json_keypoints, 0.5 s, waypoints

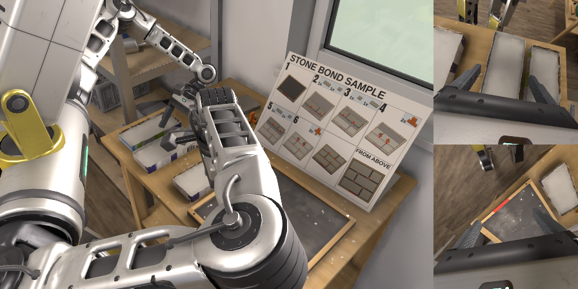R 341 -22 201, 0 0 -100, 0 100 0, 110. L 294 354 65, -57 -30 -76, -46 89 0, 102. Base. Camera 234 -462 726, 18 73 -66, 97 -24 0
{"right": {"points": [340.7, -22.2, 321.5, 340.7, -87.2, 201.5, 340.7, 42.8, 201.5]}, "left": {"points": [362.9, 389.9, 156.8, 266.1, 408.4, 65.1, 321.8, 299.9, 65.4]}, "base": [0.0, 0.0, 0.000]}

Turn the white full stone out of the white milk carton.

{"right": {"points": [340.8, -22.4, 321.4, 340.8, -87.4, 201.5, 340.8, 42.6, 201.4]}, "left": {"points": [365.7, 387.0, 112.1, 268.9, 406.1, 20.6, 324.6, 297.6, 20.3]}}
